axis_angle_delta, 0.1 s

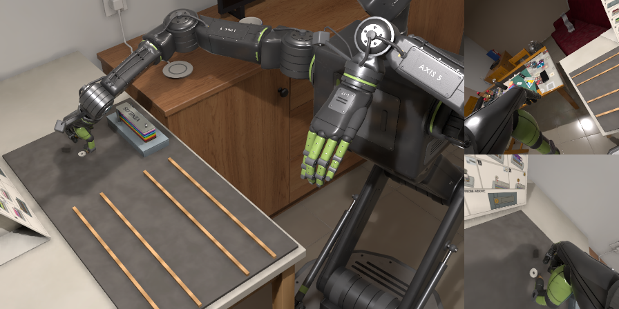R 436 -639 873, -1 -1 -100, 1 -100 1, 17, tips 17 24 106, 17 70 107, 6 44 74, -10 40 66, -22 39 60. L 366 91 1190, 0 0 -100, -100 0 0, 96, tips 15 12 123, 21 -106 124, 4 -106 125, -13 -107 122, -28 -104 102. Base. Camera 1082 577 1945, -53 -54 -65, -67 74 -6

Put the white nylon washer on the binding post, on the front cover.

right position: 0.3 -0.1 -1.8; gripper: 1.7; thumb: 0.0 0.0 0.0; index: 0.0 0.0 0.0; middle: 0.0 0.0 0.0; ring: 0.0 0.0 0.0; little: 0.1 0.0 0.0
left position: 0.0 0.0 0.0
base: 0.0 0.0 0.0
